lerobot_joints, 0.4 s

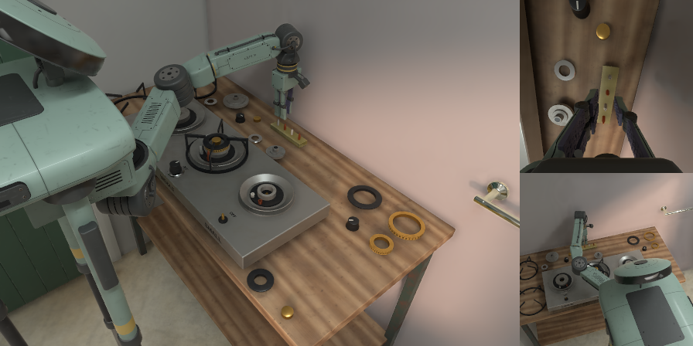R joints -47 102 82 65 -98 -103 -118, 832 143 92, -1 -1 -100, 99 13 -1, 26. Torso joints 610. Base. Camera 25 -737 840, 47 59 -65, 79 -62 1
{"j1.pos": -46.7, "j2.pos": 101.7, "j3.pos": 81.6, "j4.pos": 65.1, "j5.pos": -97.7, "j6.pos": -102.7, "j7.pos": -117.6, "grip.pos": 22, "t1.pos": 609.6, "forward.pos": 0.0, "left.pos": 0.0, "turn_left.pos": 0.0}

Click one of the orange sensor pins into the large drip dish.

{"j1.pos": -47.7, "j2.pos": 100.8, "j3.pos": 83.4, "j4.pos": 67.4, "j5.pos": -97.5, "j6.pos": -100.2, "j7.pos": -118.5, "grip.pos": 22, "t1.pos": 609.1, "forward.pos": 0.1, "left.pos": 0.0, "turn_left.pos": 0.0}
